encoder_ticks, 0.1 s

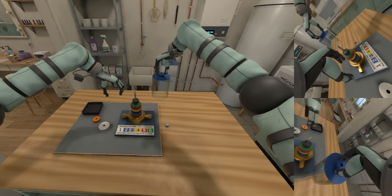R joints 103 33 -54 46 115 -89 17, 667 -54 263, 0 0 -100, 71 71 0, 26, tips 12 20 104, 18 58 105, 3 59 105. L joints 89 59 -59 75 140 -88 -13, 584 170 197, 0 0 -100, -28 96 0, 48, tips 13 -9 104, 18 -70 105, 3 -70 105. Torso joints 237. Base. Head 1 28. Camera 158 3 487, 81 2 -59, 2 -100 0
3224,2422,1430,2575,3354,1035,2241,26,12,20,104,18,58,105,3,59,105,3063,2715,1380,2897,3636,1047,1900,48,13,-9,104,18,-70,105,3,-70,105,237,0,0,2048,2064,2371

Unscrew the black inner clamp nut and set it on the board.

3157,2439,1444,2569,3327,1080,2165,11,14,38,99,17,46,102,3,53,103,3150,2582,1385,2720,3743,884,1824,49,13,-9,104,18,-70,105,3,-70,105,236,0,0,2048,2064,2371
